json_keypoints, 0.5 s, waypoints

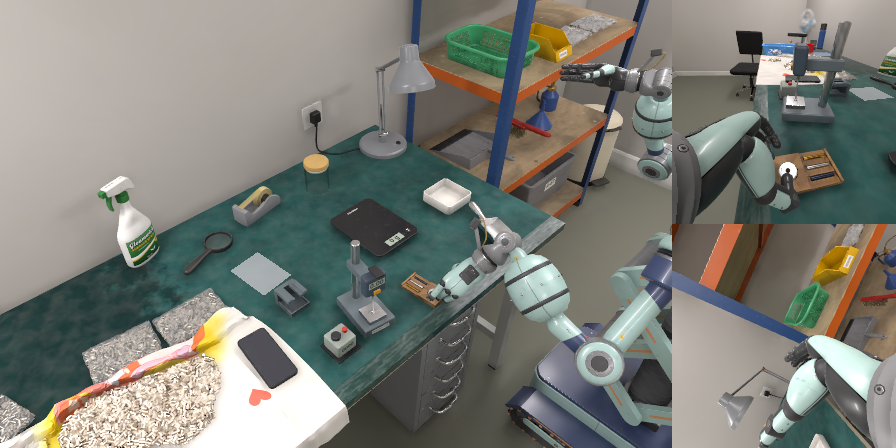R 555 -91 375, 61 79 4, 77 -58 -26, 96, tips 15 -12 123, 21 106 124, 4 106 125, -13 107 122. L 470 553 37, 56 4 -83, 15 -99 5, 26, tips 16 -18 106, 16 -76 107, 6 -43 74, -10 -40 66. Camera -94 1339 1072, 58 -48 -65, -66 -75 -4
{"right": {"points": [482.4, -186.0, 370.7, 510.2, -57.2, 390.5, 600.0, -124.2, 360.5], "thumb": [14.9, -12.0, 123.1], "index": [21.1, 105.6, 124.2], "middle": [3.9, 106.3, 125.3], "ring": [-12.5, 106.7, 121.6]}, "left": {"points": [402.6, 548.2, 136.4, 473.0, 530.3, 38.1, 466.1, 576.0, 35.8], "thumb": [16.2, -18.2, 106.5], "index": [16.2, -75.7, 107.4], "middle": [6.3, -43.2, 74.3], "ring": [-10.2, -39.8, 65.5]}}

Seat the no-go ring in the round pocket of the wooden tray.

{"right": {"points": [481.8, -186.2, 370.9, 509.6, -57.4, 390.7, 599.4, -124.3, 360.8]}, "left": {"points": [332.2, 543.1, 194.6, 409.0, 525.3, 101.1, 405.6, 571.7, 101.1], "thumb": [16.0, -17.9, 106.4], "index": [15.9, -75.5, 107.3], "middle": [6.3, -43.2, 74.4], "ring": [-10.3, -39.9, 65.3]}}
